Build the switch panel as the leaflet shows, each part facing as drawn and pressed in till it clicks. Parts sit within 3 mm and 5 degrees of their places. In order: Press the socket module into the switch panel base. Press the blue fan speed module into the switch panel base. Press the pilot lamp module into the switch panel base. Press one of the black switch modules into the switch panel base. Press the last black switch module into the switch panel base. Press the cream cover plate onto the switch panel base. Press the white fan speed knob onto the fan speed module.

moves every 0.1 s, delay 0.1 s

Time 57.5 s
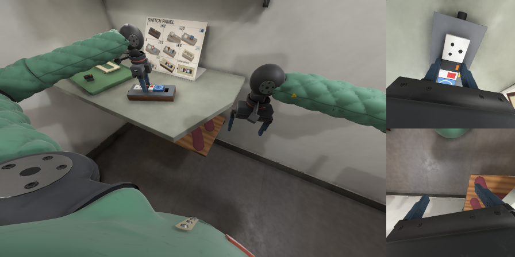C548 R552600340500600498402500520110e667559291 L440588402500600500503500600056e335557336

L500496499
L499482500
L495469501500501500500
L478471507500506500500
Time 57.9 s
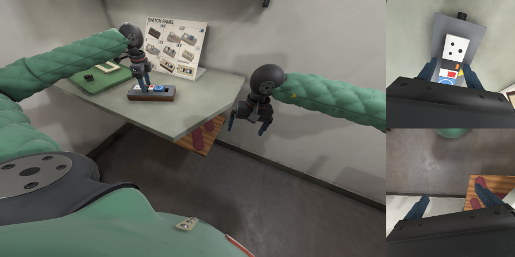C548 R552600340500600498402500520110e667559291 L440586402500600500503500600064e335557336

L460481514500511501500
L447489519500514500500
L442495522500515500500
L439498524501516500500
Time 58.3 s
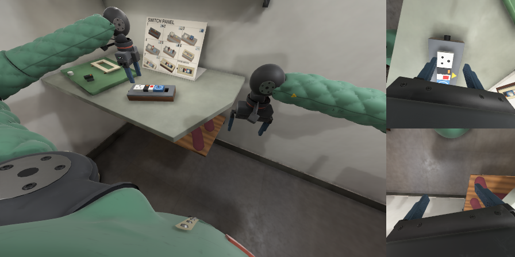C548 R552600340500600498402500520110e667559291 L426577407500600500517500599064e331552330

L440499524501517501500
L441498523501516501500
L440499522500516501500
L440499522500516500500
